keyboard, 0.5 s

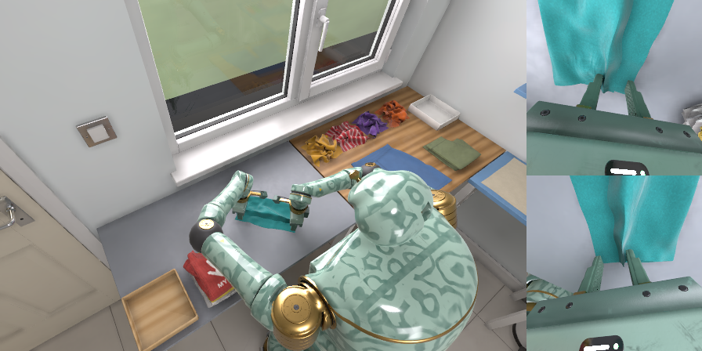R 174 1027 554, 0 100 -1, 9 1 100, 38. L -40 1030 601, -1 100 1, -20 0 -98, 38. Base. Camera 1049, 4 79 61, 100 -5 0

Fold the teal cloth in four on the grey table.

R> f1 s6 q1 z4 L> a1 f1 s6 z4
